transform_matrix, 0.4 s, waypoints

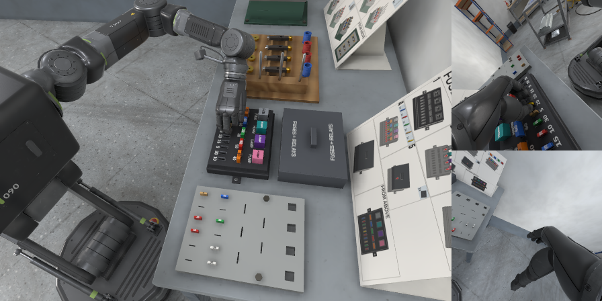R 395 -184 322, 0 0 -100, 100 0 0, 96, tips 15 -12 123, 21 106 124, 4 106 125, -13 107 122, -28 104 102. L 402 382 44, 3 -6 -100, -20 98 -7, 0, tips 15 -41 124, 24 -56 125, 5 -55 125, -10 -43 56, -22 -42 51. Base. Camera 663 -86 655, -30 51 -81, 90 43 -6
right matrix: 0.000 1.000 -0.003 0.395 1.000 0.000 0.000 -0.184 0.000 -0.003 -1.000 0.322; gripper: 0.096; thumb: 0.015 -0.012 0.123; index: 0.021 0.106 0.124; middle: 0.004 0.106 0.125; ring: -0.013 0.107 0.122; little: -0.028 0.104 0.102
left matrix: -0.979 -0.202 0.029 0.402 -0.204 0.977 -0.064 0.382 -0.015 -0.069 -0.998 0.044; gripper: 0.000; thumb: 0.015 -0.041 0.124; index: 0.024 -0.056 0.125; middle: 0.005 -0.055 0.125; ring: -0.010 -0.043 0.056; little: -0.022 -0.042 0.051
base: 0.000 0.000 0.000

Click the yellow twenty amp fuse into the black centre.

right matrix: 0.000 1.000 -0.002 0.395 1.000 0.000 0.001 -0.184 0.001 -0.002 -1.000 0.322
left matrix: -0.979 -0.203 0.026 0.402 -0.205 0.977 -0.063 0.379 -0.013 -0.067 -0.998 0.042; thumb: 0.017 -0.060 0.116; index: 0.022 -0.047 0.121; middle: 0.005 -0.045 0.120; ring: -0.011 -0.043 0.056; little: -0.021 -0.042 0.051
